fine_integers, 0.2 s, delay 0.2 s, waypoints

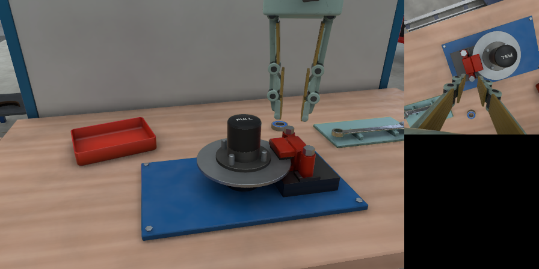R 692 -560 141, 0 0 -100, 42 91 0, 35. Camera 144 -305 372, 89 -14 -44, -16 -99 -3
69150,-55981,14122,-6792,-30646,48,3490

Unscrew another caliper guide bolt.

69460,-55955,13551,-15557,-27316,-18,3504
